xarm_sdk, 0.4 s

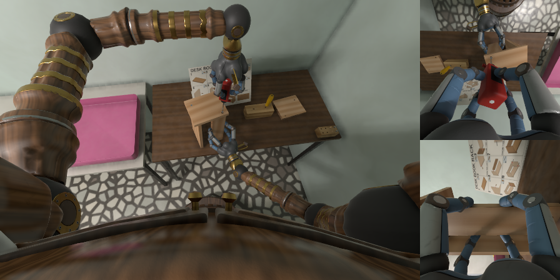R 596 -37 151, 90 43 0, -31 65 -70, 101, tips 0 -62 177, 52 -12 176, -8 59 177, -59 9 177. L 604 -58 494, 3 1 -100, -82 58 -2, 34, tips 0 27 176, 21 -6 175, -10 -27 177, -32 6 178. Base. Camera 95 1 1079, 42 1 -91, 2 -100 0
right.set_servo_cartesian([596.3, -37.2, 151.3, -89.8, 45.7, -64.5])
right.set_gripper_position(442)
right.move_thumb(0.0, -61.9, 177.5)
right.move_index(51.8, -11.5, 175.6)
right.move_middle(-7.7, 59.2, 177.4)
right.move_ring(-58.6, 9.3, 177.3)
left.set_servo_cartesian([603.9, -57.6, 493.9, -178.8, 1.3, -125.3])
left.set_gripper_position(147)
left.move_thumb(0.0, 26.7, 176.3)
left.move_index(21.5, -5.8, 175.4)
left.move_middle(-9.6, -26.7, 176.8)
left.move_ring(-31.5, 5.7, 178.2)
base.move(0.0, 0.0, 0.0)

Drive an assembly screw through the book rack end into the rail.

right.set_servo_cartesian([596.2, -37.8, 149.7, -90.0, 44.9, -63.3])
right.set_gripper_position(375)
right.move_thumb(-2.0, -30.2, 167.5)
right.move_index(16.6, 24.6, 159.6)
right.move_middle(23.3, 14.2, 156.4)
right.move_ring(-12.6, -23.8, 156.1)
left.set_servo_cartesian([600.0, -60.1, 483.6, -178.0, 2.4, -126.8])
left.set_gripper_position(75)
left.move_thumb(-1.0, -3.2, 157.3)
left.move_index(-17.5, 0.2, 145.4)
left.move_middle(0.4, 18.3, 143.8)
left.move_ring(18.4, -0.3, 143.2)
base.move(-0.1, 0.0, 0.0)
